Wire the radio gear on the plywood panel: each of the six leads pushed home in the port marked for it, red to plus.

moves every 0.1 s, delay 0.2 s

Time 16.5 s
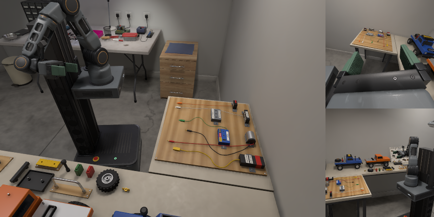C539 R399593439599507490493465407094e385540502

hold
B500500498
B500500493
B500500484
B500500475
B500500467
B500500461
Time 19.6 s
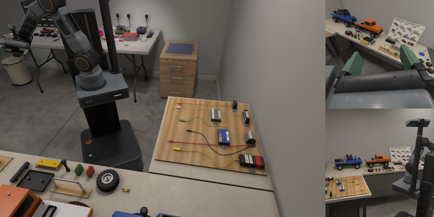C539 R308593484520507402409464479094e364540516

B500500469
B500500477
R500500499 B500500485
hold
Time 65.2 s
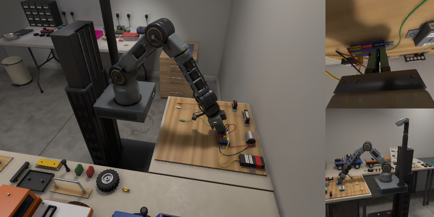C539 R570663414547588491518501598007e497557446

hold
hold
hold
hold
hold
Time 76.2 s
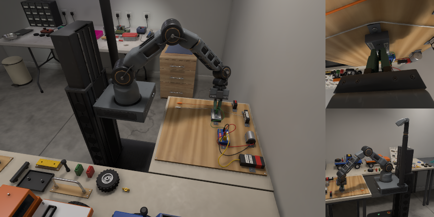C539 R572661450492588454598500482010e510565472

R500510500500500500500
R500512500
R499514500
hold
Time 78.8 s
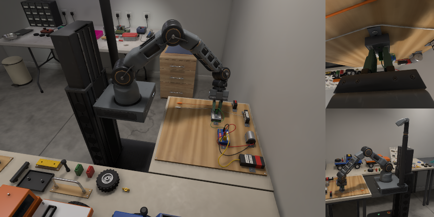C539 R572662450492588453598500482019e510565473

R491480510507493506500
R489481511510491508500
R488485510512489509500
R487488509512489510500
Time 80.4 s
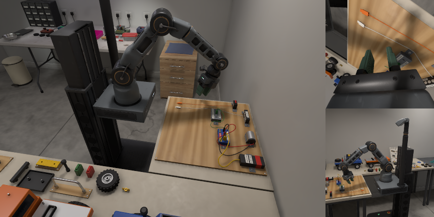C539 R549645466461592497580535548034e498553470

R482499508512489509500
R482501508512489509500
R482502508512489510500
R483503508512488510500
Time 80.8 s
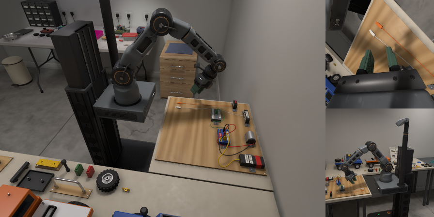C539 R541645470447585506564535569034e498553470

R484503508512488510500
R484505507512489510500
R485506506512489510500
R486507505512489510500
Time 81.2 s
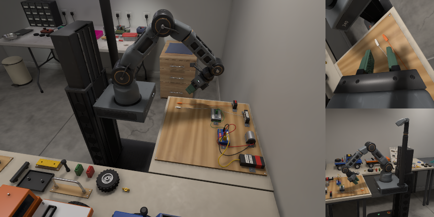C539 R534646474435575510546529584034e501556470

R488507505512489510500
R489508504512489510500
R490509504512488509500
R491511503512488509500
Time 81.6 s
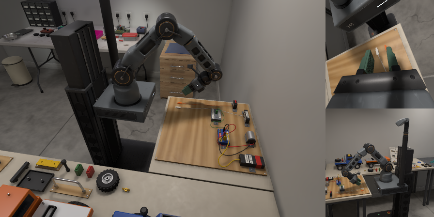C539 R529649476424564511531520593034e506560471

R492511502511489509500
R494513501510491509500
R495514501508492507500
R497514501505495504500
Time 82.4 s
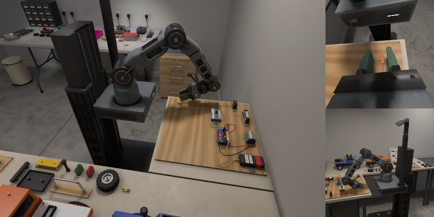C539 R524659477412546506507500600034e514571473

hold
R500504499500500500486
R500509499
R500514500
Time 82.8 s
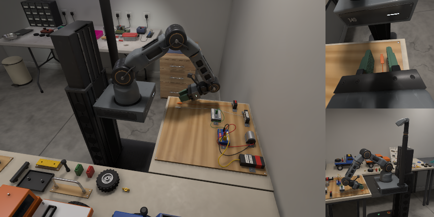C539 R524659477412547506506500600034e515571473

R500517500
R500515500
R500510500
R500505500
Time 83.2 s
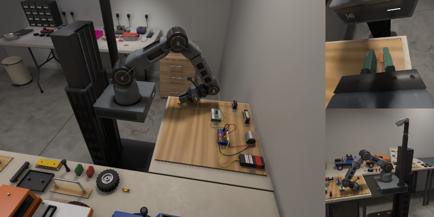C539 R524665477412547506506500600020e517576473

hold
R500501500
R500502500500500499480
hold
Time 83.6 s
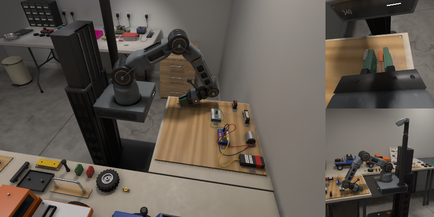C539 R524667477412546506506500600020e518576473

hold
hold
hold
hold
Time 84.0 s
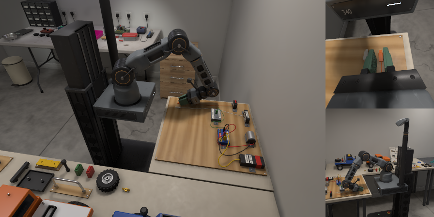C539 R524667477412547506506500600013e518576473

hold
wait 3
R503496499499501500500
R506490499498502499500
R509485498495505496500
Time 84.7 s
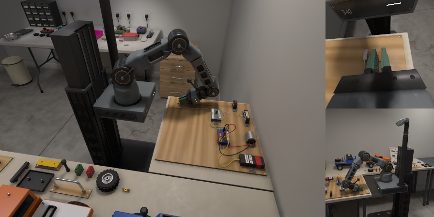C539 R525667477412547506507500600010e518576473

R510483498492508493500
R511484498490510492500
R511486498489511491500
R512488497488511491500
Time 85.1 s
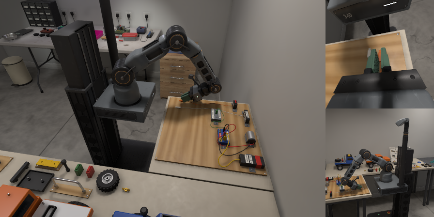C539 R529659476418556510519511597010e514570472

R513488496488511491500
R514489496488511491500
R514490496488511490500
R515491495488511490500
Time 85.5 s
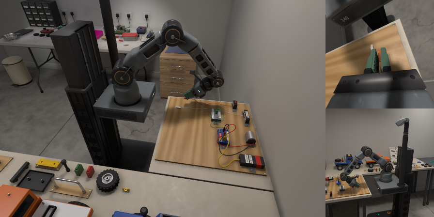C539 R535655475428568511537524590010e509564470

R516490494488511490500
R517491494488511491500
R517492494488511491500
R517493493488511490500
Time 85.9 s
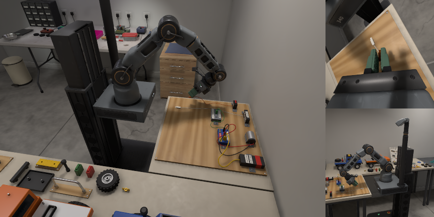C539 R541651472440579509555533577010e505560470

R517493492489512490500
R518494492489512490500
R518496492488511491500
R518497493488511491500
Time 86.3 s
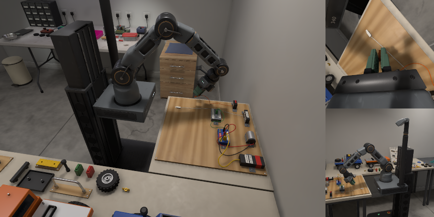C539 R548648469451587505570535563010e503557470

R518497493488511490500
R518497492488511490500
R517498492488511490500
R516500492488511491500
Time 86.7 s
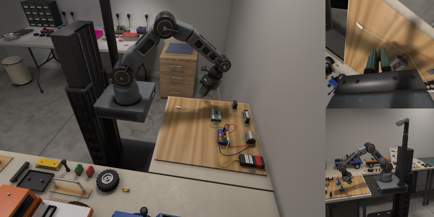C539 R555647466464593496583534544010e502556470

R516501492488511491500
R516502493488511490500
R516503493488511490500
R515504493488511490500
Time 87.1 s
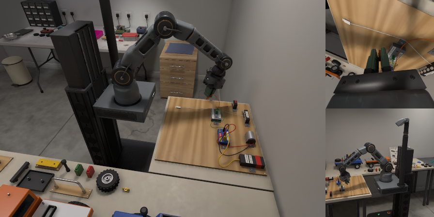C539 R563647462476596483594527521010e502557471

R514505493488511491500
R512506493488511491500
R512507494488511491500
R511508494488511490500
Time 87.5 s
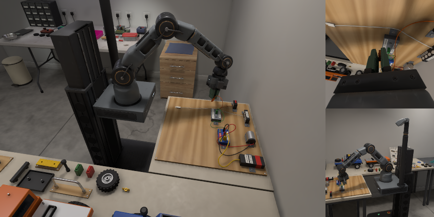C539 R568649460484594471598518504010e504558473

R510510495489511490500
R508512495490510492500
R507513496491508494500
R504514498494505496500
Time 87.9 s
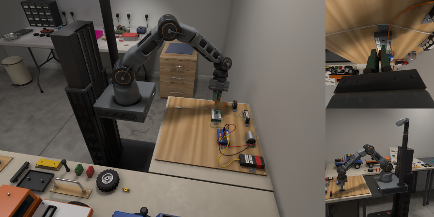C539 R573654457490590457599503485010e507562475

R502512499
R500507499
hold
hold
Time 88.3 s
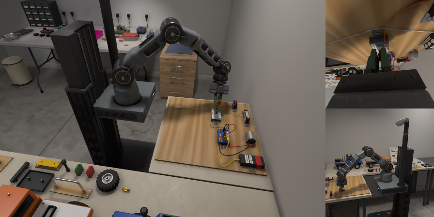C539 R574658457491588454598500482010e510565476

hold
R500502500
R500505500500499501500
R500506500
R500505500
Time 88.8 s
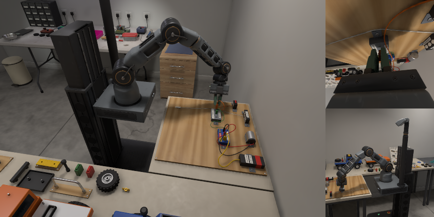C539 R573658457491588454598500482010e510565476

R500504500
R500505500
R500506500
R500507500
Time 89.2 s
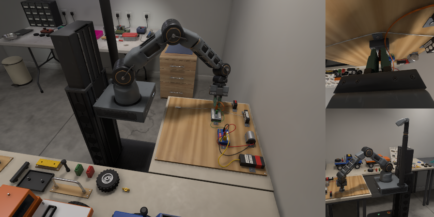C539 R573661457491588454599501483010e511566476

R500508500
R499510500
R499512500
R499514499
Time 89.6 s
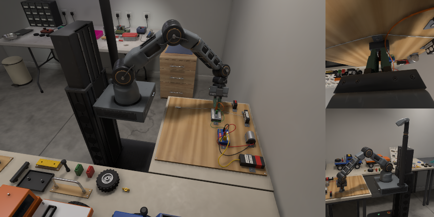C539 R573662457491588453598501483010e512567476

hold
R500510500
hold
hold
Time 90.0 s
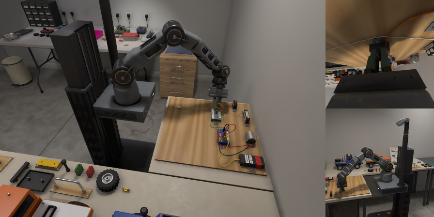C539 R573663457491587452598500483010e512568476

R500507500
R500503499
R500500499
R500498500
hold
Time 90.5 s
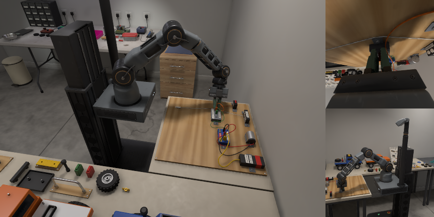C539 R573663457491588453598501483010e512567476

R500498500
hold
hold
R500498500500500500510
R500499500500500500509
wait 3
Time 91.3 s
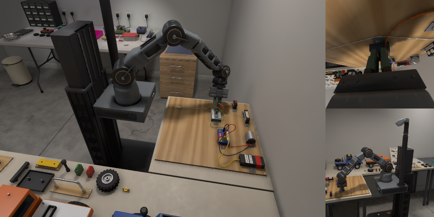C539 R573663457491589454599501483010e512567475

hold
hold
hold
R499494502
R498488503501500501500
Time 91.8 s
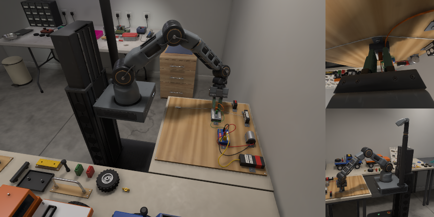C539 R573663457491588454598501483019e511567476

R494481506504497503500
R490479507508493506500
R487481507511491507500
R487485506513490508500
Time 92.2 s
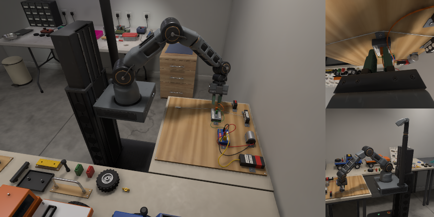C539 R571656459489590459599506488019e508562475

R486488505514489509500
R484488505514489509515
R482490505513489509500
R482491505513489509500
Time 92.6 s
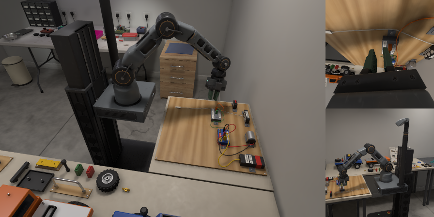C539 R565650461484595475598518505019e503557473

R481492505513489510500
R480492504514490509500
R480493504514490509500
R479495504513489509500
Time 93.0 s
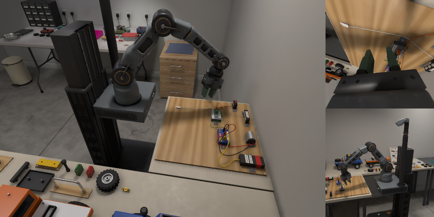C539 R557647463474596490593528525034e499554470

R479496504513489509500
R478497504513489509500
R478498503514489509500
R479499503514489509500
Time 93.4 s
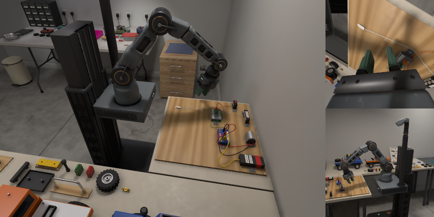C539 R548645465463593503583532545034e497552468

R479500503513490509500
R479501502513490509500
R479502501513489509500
R480503501513489509500
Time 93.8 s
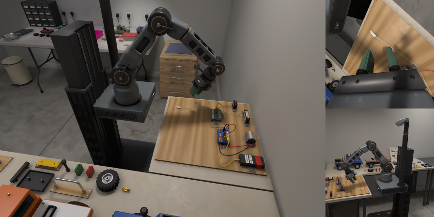C539 R539645467450585514571531563034e497552467

R481504502513489510500
R482505502514489510500
R484507501514489509500
R484508500513489509500
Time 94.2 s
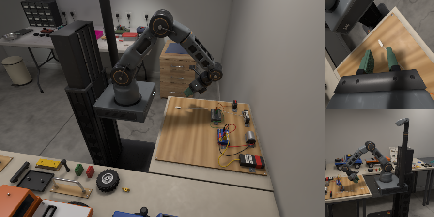C539 R531646467437574521555525579034e499555465

R486509500513489509500
R487509499513489509500
R489510499513490509500
R491512499513490508500
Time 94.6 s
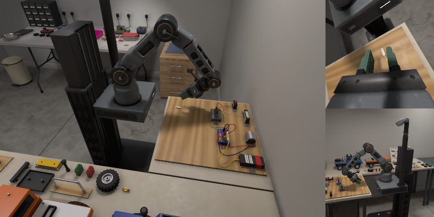C539 R525650467424561523539514591034e505559464

R493514499511491507500
R494515499509492506500
R496514500506495504500
R498512500503498502500
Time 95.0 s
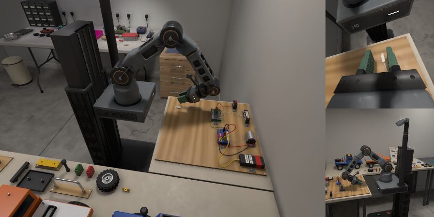C539 R522656467415549521526502597034e511566463

R499507500
hold
hold
hold
